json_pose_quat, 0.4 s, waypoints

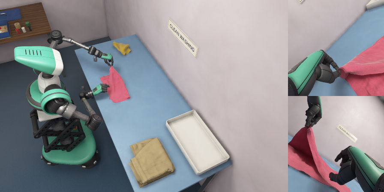R 465 2 861, 83 2 -55, 55 1 83, 24, tips 15 20 124, 15 73 125, 6 43 74, -10 40 66, -21 39 60. L 578 193 942, 21 -7 -97, -94 27 -22, 0, tips 16 -39 124, 17 -53 125, 6 -45 63, -10 -43 56, -22 -41 51. Base. Camera 190 -1274 2320, 28 57 -77, 91 -42 2
{"right": {"position": [0.465, 0.002, 0.861], "rotation": [0.330, 0.617, 0.630, 0.338], "gripper": 0.024, "thumb": [0.015, 0.020, 0.124], "index": [0.015, 0.073, 0.125], "middle": [0.006, 0.043, 0.074], "ring": [-0.010, 0.040, 0.066], "little": [-0.021, 0.039, 0.060]}, "left": {"position": [0.578, 0.193, 0.942], "rotation": [0.064, -0.595, 0.796, -0.093], "gripper": 0.000, "thumb": [0.016, -0.039, 0.124], "index": [0.017, -0.053, 0.125], "middle": [0.006, -0.045, 0.063], "ring": [-0.010, -0.043, 0.056], "little": [-0.022, -0.041, 0.051]}, "base": [0.000, 0.000, 0.000]}

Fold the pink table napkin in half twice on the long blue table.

{"right": {"position": [0.466, -0.023, 0.862], "rotation": [0.327, 0.626, 0.627, 0.327], "index": [0.015, 0.074, 0.125], "middle": [0.006, 0.043, 0.075], "ring": [-0.010, 0.040, 0.067], "little": [-0.021, 0.039, 0.059]}, "left": {"position": [0.587, 0.192, 0.949], "rotation": [0.057, -0.610, 0.787, -0.073], "thumb": [0.020, -0.071, 0.107], "index": [0.023, -0.023, 0.107], "little": [-0.021, -0.041, 0.051]}}
